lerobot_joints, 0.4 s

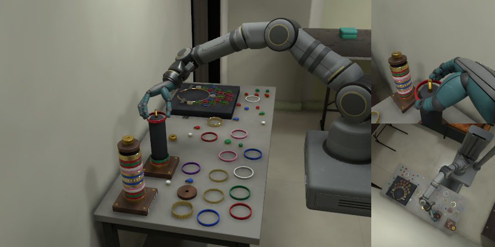R joints 28 54 19 65 53 64 -50, 609 25 195, -22 71 -67, 92 37 10, 51, tips 15 8 105, 17 68 106, 3 75 105. Torso joints 538. Base. Camera 262 980 709, 23 -85 -48, -97 -24 -4
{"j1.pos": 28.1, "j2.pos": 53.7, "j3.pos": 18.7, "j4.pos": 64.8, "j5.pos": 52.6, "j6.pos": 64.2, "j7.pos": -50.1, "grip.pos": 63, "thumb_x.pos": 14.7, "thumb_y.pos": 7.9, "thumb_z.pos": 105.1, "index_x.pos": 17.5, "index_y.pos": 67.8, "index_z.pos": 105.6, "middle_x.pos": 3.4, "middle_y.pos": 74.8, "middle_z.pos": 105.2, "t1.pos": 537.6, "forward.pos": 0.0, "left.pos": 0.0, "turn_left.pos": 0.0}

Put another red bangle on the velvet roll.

{"j1.pos": 27.3, "j2.pos": 63.9, "j3.pos": 17.5, "j4.pos": 63.4, "j5.pos": 54.8, "j6.pos": 60.6, "j7.pos": -59.1, "grip.pos": 45, "thumb_x.pos": 13.7, "thumb_y.pos": 12.9, "thumb_z.pos": 105.1, "index_x.pos": 17.7, "index_y.pos": 66.9, "index_z.pos": 105.6, "middle_x.pos": 3.0, "middle_y.pos": 70.2, "middle_z.pos": 104.8, "t1.pos": 537.4, "forward.pos": 0.1, "left.pos": 0.0, "turn_left.pos": 0.0}
